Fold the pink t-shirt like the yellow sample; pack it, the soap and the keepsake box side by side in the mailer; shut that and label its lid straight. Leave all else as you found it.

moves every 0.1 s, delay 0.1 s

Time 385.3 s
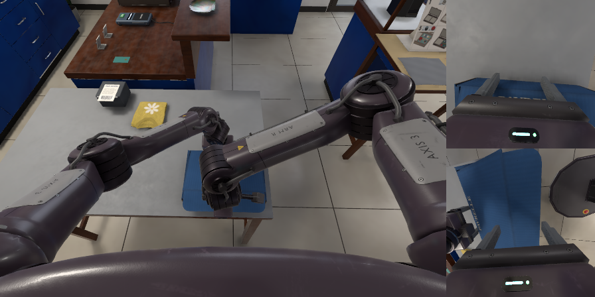C558 R502661305501596528498528404089e565563307 L498685364501595530600500497089e442592296 E500557

R500502506496500500500
R500503506497500500500
R500505506498500500500
R500506504500500500500
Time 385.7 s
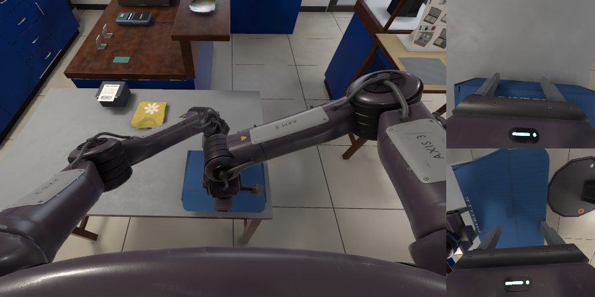C558 R502663308501598522498522402086e567563307 L498685363501596530600500497089e442592296 E500557

R501506502
R500505501503500500500
R500504502505500500500
R500503501505500500500
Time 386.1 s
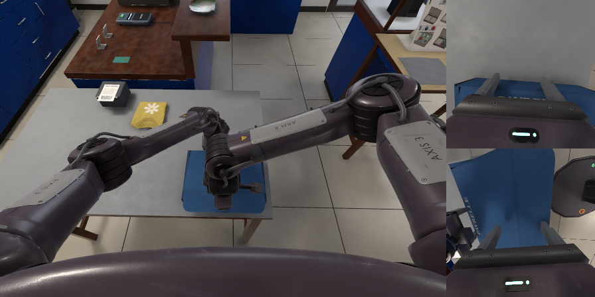C558 R502665309501597523498523403086e567564307 L498685363501595530600500497089e442592296 E500557

R500503500504500500500
R500502500504500500500
R500502500504500500500
R500502501505500500500
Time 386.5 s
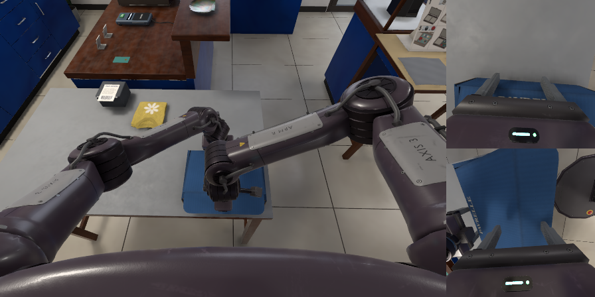C558 R503667310501596528498528404086e565565307 L498685364501595530600500497089e442592296 E500557

R500502501505500500500
R500502501504500500500
R500502502504500500500
R500502502505500500500
